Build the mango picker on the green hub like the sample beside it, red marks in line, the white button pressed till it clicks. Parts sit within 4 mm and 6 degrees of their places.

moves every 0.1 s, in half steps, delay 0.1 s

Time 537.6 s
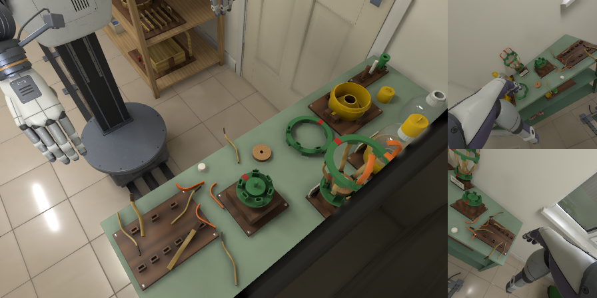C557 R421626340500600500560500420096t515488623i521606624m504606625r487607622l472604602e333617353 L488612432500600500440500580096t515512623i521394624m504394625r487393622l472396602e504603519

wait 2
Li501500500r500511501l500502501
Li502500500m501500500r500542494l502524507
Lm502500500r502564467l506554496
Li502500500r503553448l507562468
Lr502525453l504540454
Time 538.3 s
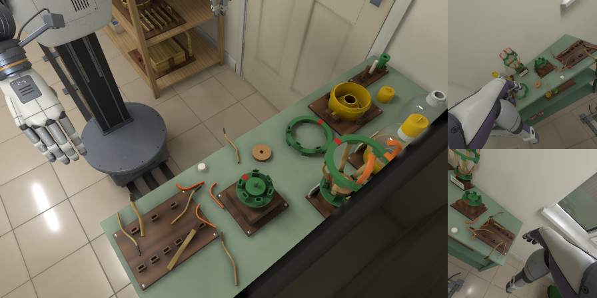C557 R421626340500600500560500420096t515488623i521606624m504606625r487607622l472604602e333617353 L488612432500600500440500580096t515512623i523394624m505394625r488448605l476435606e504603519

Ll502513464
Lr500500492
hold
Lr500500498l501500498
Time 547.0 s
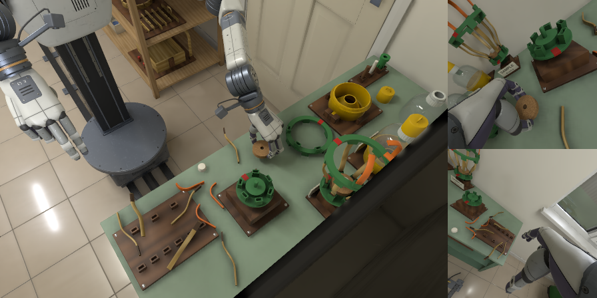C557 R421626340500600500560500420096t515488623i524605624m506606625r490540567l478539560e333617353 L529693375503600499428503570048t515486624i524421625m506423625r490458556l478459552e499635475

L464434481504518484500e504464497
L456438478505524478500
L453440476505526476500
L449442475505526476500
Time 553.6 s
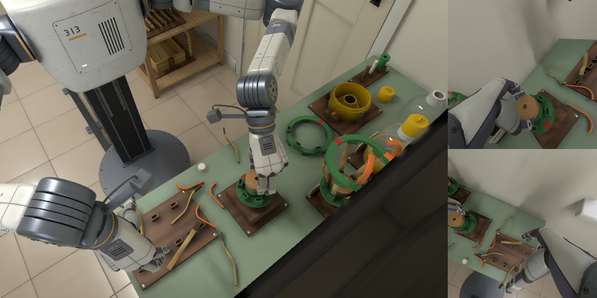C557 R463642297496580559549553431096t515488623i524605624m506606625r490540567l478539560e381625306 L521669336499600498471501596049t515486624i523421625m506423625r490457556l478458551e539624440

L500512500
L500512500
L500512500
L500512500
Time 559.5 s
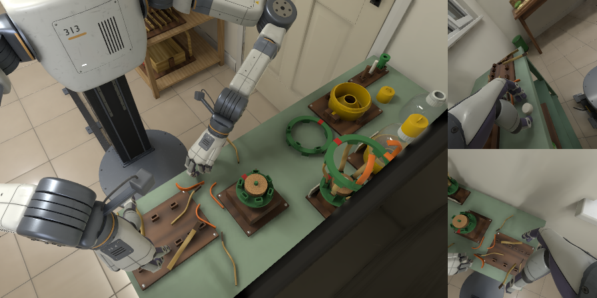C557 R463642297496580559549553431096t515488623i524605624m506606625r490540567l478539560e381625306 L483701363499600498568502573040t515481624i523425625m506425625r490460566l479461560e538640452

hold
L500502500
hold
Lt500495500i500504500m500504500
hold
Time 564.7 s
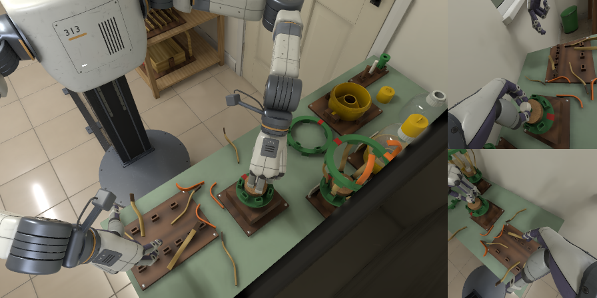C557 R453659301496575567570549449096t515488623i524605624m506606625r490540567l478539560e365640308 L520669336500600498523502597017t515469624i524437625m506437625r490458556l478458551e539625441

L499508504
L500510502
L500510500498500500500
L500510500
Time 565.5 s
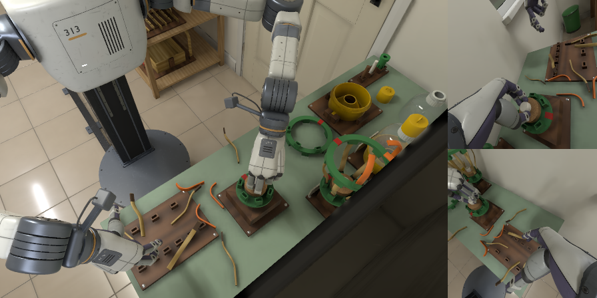C557 R453659301496575567570549449096t515488623i524605624m506606625r490540567l478539560e365640308 L520673336501600494523505597017t515469624i524437625m506437625r490458556l478458551e539628443

L500506500
hold
hold
Lt501492498i499504499m500504499
Lt501500500i500501500m500501500
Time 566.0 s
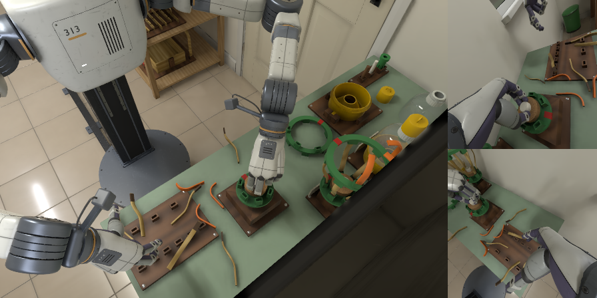C557 R453659301496575567570549449096t515488623i524605624m506606625r490540567l478539560e365640308 L520673336501600494523505597017t515469624i524437625m506437625r490458556l478458551e539628443

Lt500502500i500498500m500498500
Lt500504500i500496500m500496500
Lt500509500i500491500m500491500r500501502l500501501
Lt500511500i500491500m500490500r500503503l501503503
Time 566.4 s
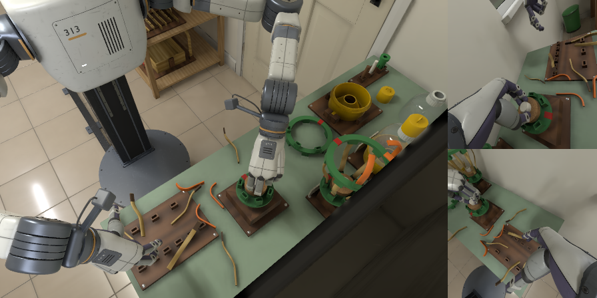C557 R453659301496575567570549449096t515488623i524605624m506606625r490540567l478539560e365640308 L520673336501600494523505597021t515471624i524435625m506434625r490458556l478458551e539628443

L500502500t500511500i500494500m500494500r500501506l500501504
Lt500509500r500501504l500501503
Lr500500503l500499504
Lr500500502l501501504
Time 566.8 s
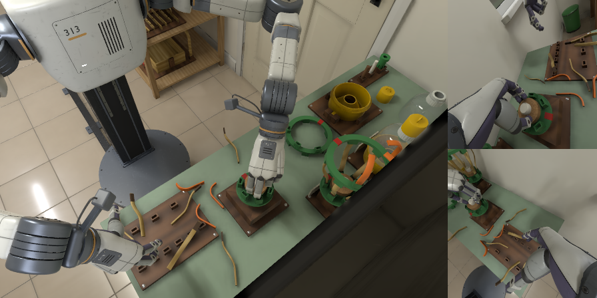C557 R453659301496575567570549449096t515488623i524605624m506606625r490540567l478539560e365640308 L520673336501600495523505597040t515482624i524427625m506426625r490460561l478460555e539628443

Lt500499500r500500502l501501504
Lt500496500r500500502
Lr500500502
Lr500500502
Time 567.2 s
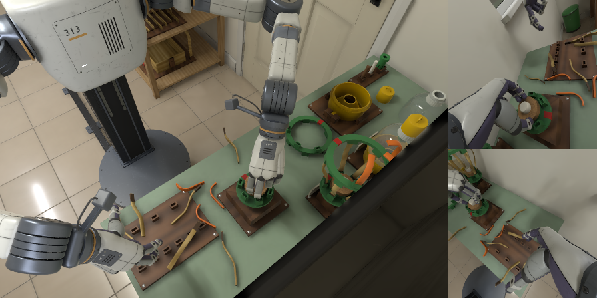C557 R453659301496575567570549449096t515488623i524605624m506606625r490540567l478539560e365640308 L520673336501600494523505597041t515482624i524427625m506426625r490460564l479461559e539628443

L500498500498500502500
L502492502493500505500
L503486504487500508500
L503478506480500514500
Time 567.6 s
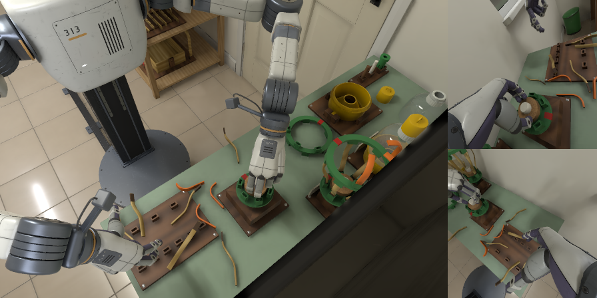C557 R453659301496574567570549449096t515488623i524605624m506606625r490540567l478539560e365640308 L520673336499600492523508597039t515481624i524427625m506426625r490460566l479461559e540628444

L503474506476500517500
L505474507473500519500
L505476505478500515500
L504482502484500512500
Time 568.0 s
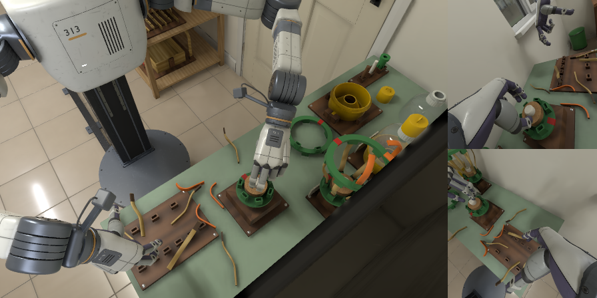C557 R453659301496575567570549449096t515488623i524605624m506606625r490540567l478539560e365640308 L521667337487596474521528594039t515481624i524427625m506426625r490460566l479461559e540632453

L502490500491500507500
L500498500496500503500
L500500500
hold
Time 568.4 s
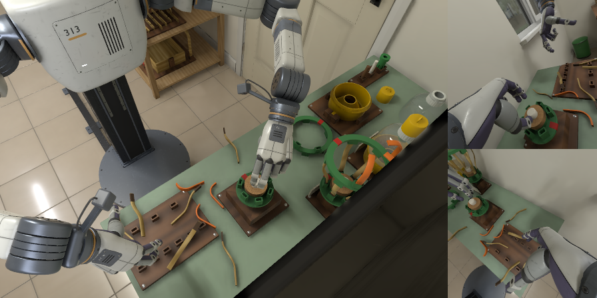C557 R453659301496575567570549449096t515488623i524605624m506606625r490540567l478539560e365640308 L521666337484594470520533592039t515481624i524427625m506426625r490460566l479461559e540633455

hold
Lt504497501i500496500
Lt529483498i501480500m501487503r500501505l500500501
Lt549462486i502458493m500462502r498491534l500500514
Lt548444468i502442478m499442492r493450554l492478540
Lt521436456i501455477m498440479r493406534l482436538
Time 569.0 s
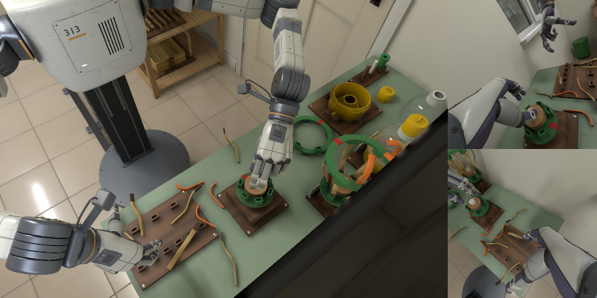C557 R453659301496575567570549449096t515488623i524605624m506606625r490540567l478539560e365640308 L521666337484594470520533592042t542467623i525407625m506412628r490462575l479462562e540633455

Lt491446460i500474482m498462481r493404499l481423515
Lt486470477i500491492r498439478l487440491
Lt492490492i499500501m500498498l496476487
Lt499507506i494522517m499522512r501504503l500495496
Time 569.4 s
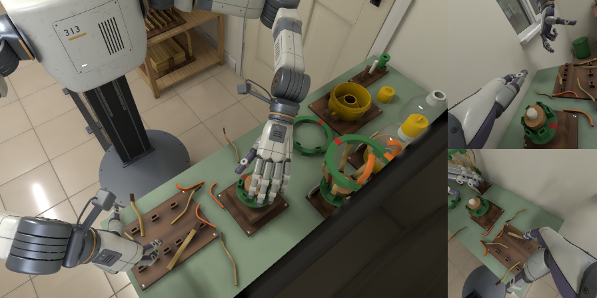C557 R453659301496575567570549449096t515488623i524605624m506606625r490540567l478539560e365640308 L521666337484594470520533592026t560399576i526361602m504353609r482361604l460389595e540633455

Lt495522513i491555527m499568513r503549521l503521511
Lt483535513i492579520m501596481r506591502l510557508
Lt471544502i497569507m503578455r507591463l516574479
Lt470538493m503538454r505555451l513555459
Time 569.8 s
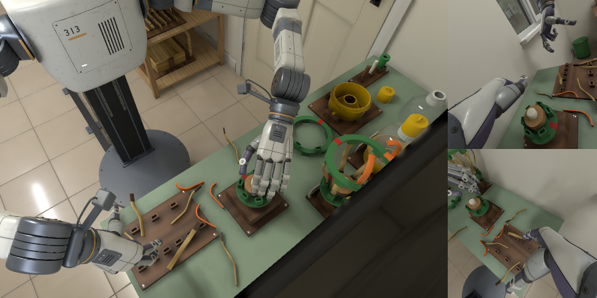C557 R453659301496575567570549449096t515488623i524605624m506606625r490540567l478539560e365640308 L521666337484594470520533592000t548423588i516424629m504438612r486427616l467422604e540633455

Lt481524494m501508476l510523462
Lt490512496i500506498m500501492
Lt497503498r500500494l501500495
L500504500t498502499i500502500r500500495l500499498
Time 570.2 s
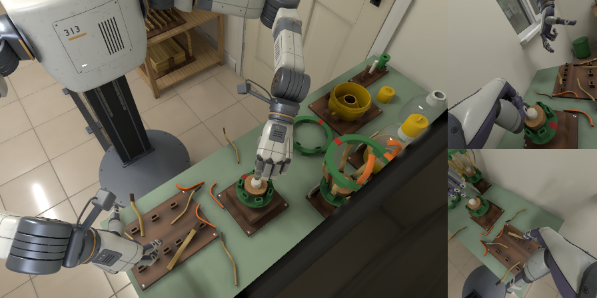C557 R453659301496575567570549449096t515488623i524605624m506606625r490540567l478539560e365640308 L521666337484594470520533592000t523454582i517451625m506457575r490460571l478462562e540633455

L502510502t498502499i500501500
L502518502l500500499
L504524502i500501500
L502526502
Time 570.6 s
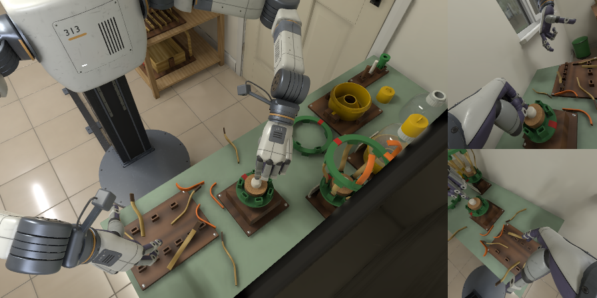C557 R453659301496575567570549449096t515488623i524605624m506606625r490540567l478539560e365640308 L521668337484594470520533592000t521456580i517452624m506457574r490460567l478461560e540634455

L502524500
L500520500
L500524500500500500500
L502532500i500498501
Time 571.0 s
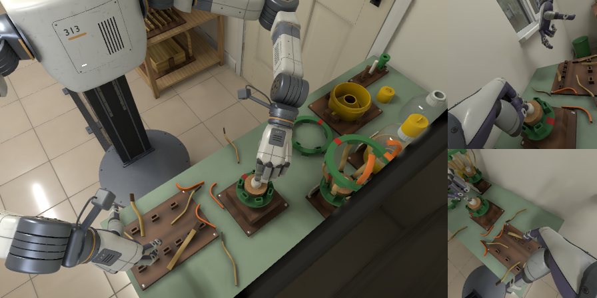C557 R453659302496575567570549449096t515488623i524605624m506606625r490540567l478539560e365640308 L521670337484594469520533592000t521456580i517454624m506457574r490460566l478461560e539635455

L502538500
L500542500e498506498
L500546500i499498501
L500548500
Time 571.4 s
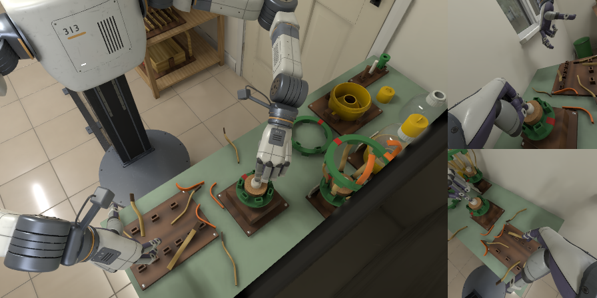C557 R453658302496575566571549449096t515488623i524605624m506606625r490540567l478539560e365640308 L521671337484593467519536591000t521456580i518453624m506457574r490460566l478461560e539635456

hold
Li499497501
hold
Li499496501
L500544498i499497501
L500532498
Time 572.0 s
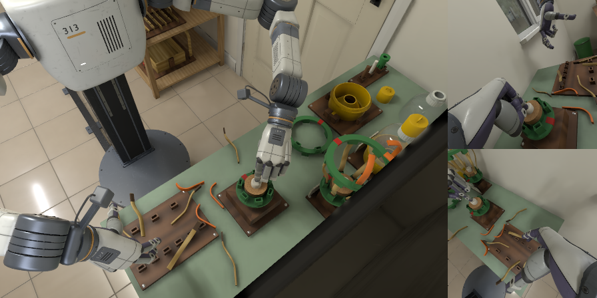C557 R453659302496575566571549449096t515488623i524605624m506606625r490540567l478539560e365640308 L521671337484593467519536591000t521456580i517452625m506457574r490460566l478461560e539636456

L500512498i499496501
L500486498i499498501
L500460498
L500440498
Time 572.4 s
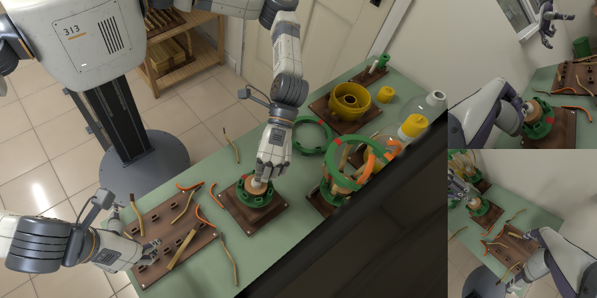C557 R454659301496574567570549449096t515488623i524605624m506606625r490540567l478539560e365640308 L522669337484594470520533592000t521456580i517451625m506457574r490460566l478461560e540634455

L500442502i500501500
L498464502
L500488500i500502499
hold
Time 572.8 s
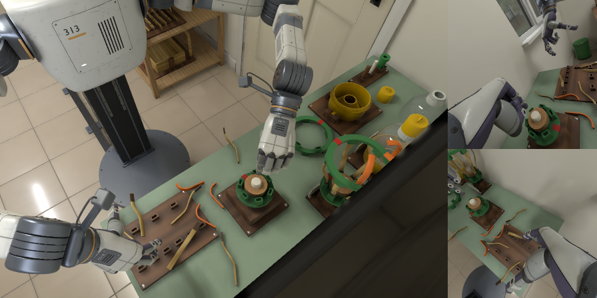C557 R453659301496575567570549449096t515488623i524605624m506606625r490540567l478539560e365640308 L521660338484594470520533592000t521456580i517451625m506457574r490460566l478461560e540631455

hold
hold
Lt500499502i499495502
Lt499501518i498481505m500499512
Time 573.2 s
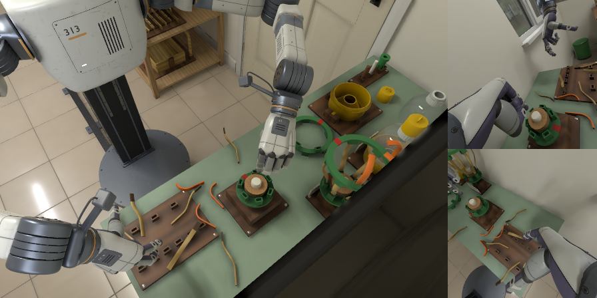C557 R453659301496575567570549449096t515488623i524605624m506606625r490540567l478539560e365640308 L522660337484594470520533592000t521456580i518455624m506457574r490460566l478461560e540631455

Lt497518538i499462505m499488533
Lt495542541i503454501m499458547l501500500
Lt495553526i504458497m500444538
Lt497537508i504473495m501450518
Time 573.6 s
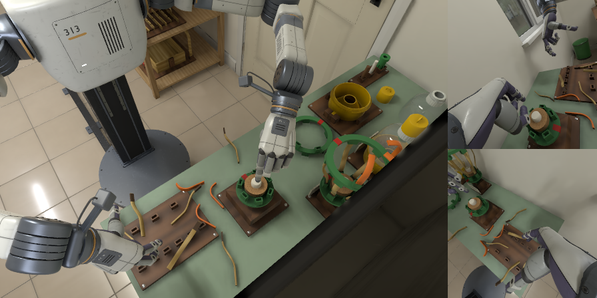C557 R453659301496575567570549449096t515488623i524605624m506606625r490540567l478539560e365640308 L522660337484594470520533592041t517481622i518415629m505435616r490460566l478461560e540631455

Lt499521498i505485496m501471503
hold
hold
hold
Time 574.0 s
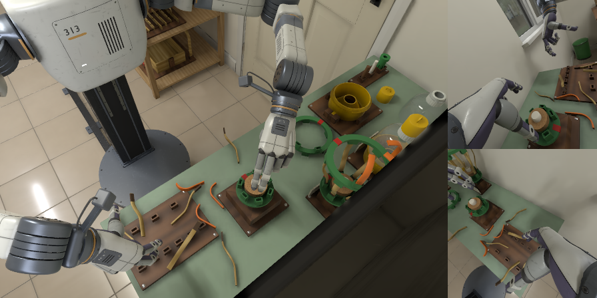C557 R453659301496575567570549449096t515488623i524605624m506606625r490540567l478539560e365640308 L522660337484594470520533592096t515510624i523395624m506395625r490460566l478461560e540631455

Rm500499500
Ri498501500m499488501
Ri495500500m499457488
Ri493500500m500442464
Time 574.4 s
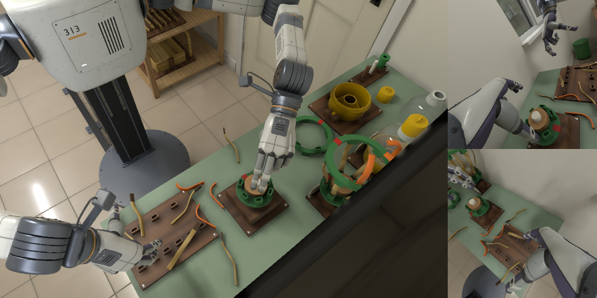C557 R453659301496575567570549449096t515488623i522606624m505591625r490540567l478539560e365640308 L522660337484594470520533592096t515512623i524394624m506394625r490460566l478461560e540631455

Ri493500500m501454454
Rm501478464
hold
Rm500498493
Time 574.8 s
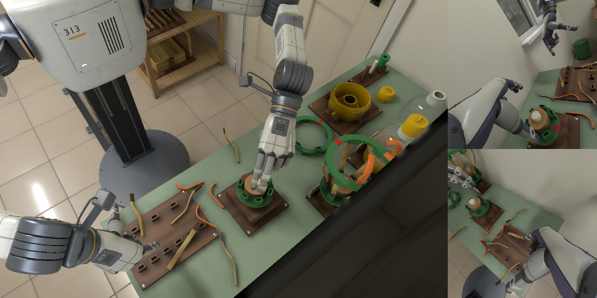C557 R453659301496575567570549449072t515488623i515605624m506544580r490540567l478539560e365640308 L522660337484594470520533592096t515512623i524394624m506394625r490460566l478461560e540631455

Rm500500495
hold
R502502500498500502500t500510502i500484501
R508508503496498501500t500512502i500482498
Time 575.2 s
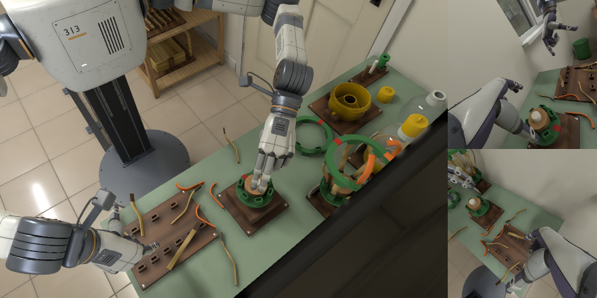C557 R454659301496575566570549449069t515489623i515602624m506544574r490540567l478539560e365640308 L522660337484594470520533592096t515512623i524394624m506394625r490460566l478461560e540631455

R518518504490494501500t500512501i500484495
R529532508482490502500t500509498i501486483
R541542511473486503500t500509492i501489485
R551550515467484504500t500511487i502490490
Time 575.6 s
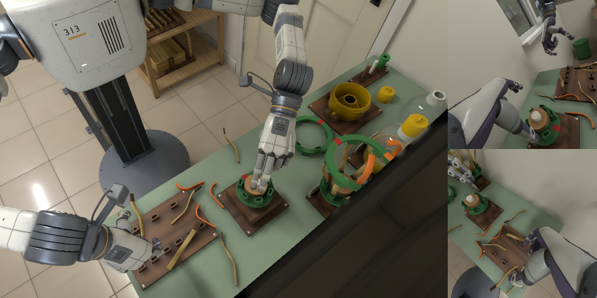C557 R457664302492580559572546448044t515503624i515580614m506544574r490540567l478539560e367640308 L521660337484594470520533592096t515512623i524394624m506394625r490460566l478461560e540631455

R555556515463482503500t500511484i501490497
R557560515461482503500t501512488i501495500
R557560515463482503500t501512494i500495500
R554560517463482503500t501510498i500496500
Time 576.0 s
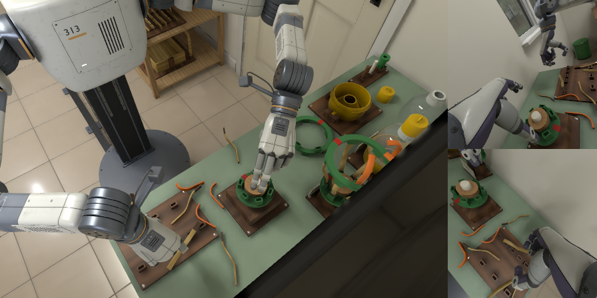C557 R468675304484592537577535447025t516517608i517571608m506544574r490540567l478539560e375642309 L522660337484594470520533592096t515512623i524394624m506394625r490460566l478461560e540631455

R549560514467484504500t500502499i500497499r500500499
R539560513471486502500t501509497i502488495m500500498r500501498l501500498
R527556509480490501500t500499500i500499500m501500500r500501500l501500499e522526515
R515550508488494500500t501502500m500500501
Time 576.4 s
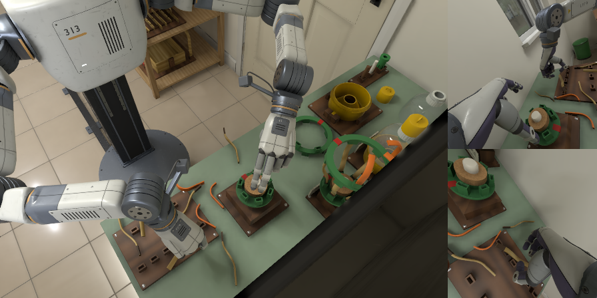C557 R477687306479597515582526450012t517526606i518563605m506543573r490540565l479539559e384644311 L522660337484594470520533592096t515512623i524394624m506394625r490460566l478461560e540631455

R506538503494498499500t500505499i500497500m500500501r501500500
R502526500t500501500i499502501m500500501r500499500
R500514500
R498506500500500500500i499504501
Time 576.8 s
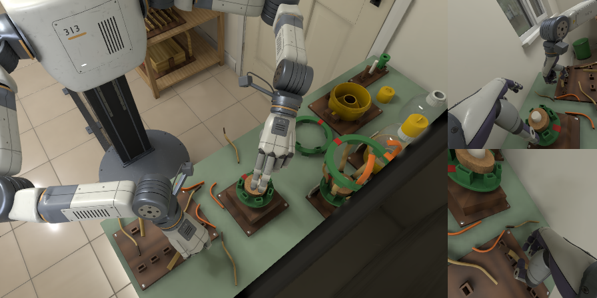C557 R478694306478597510583524450010t517529606i518564607m506543574r490540566l479539559e385648313 L522660337484594470520533592096t515512623i524394624m506394625r490460566l478461560e540631455

hold
hold
hold
R500508502
R498514504
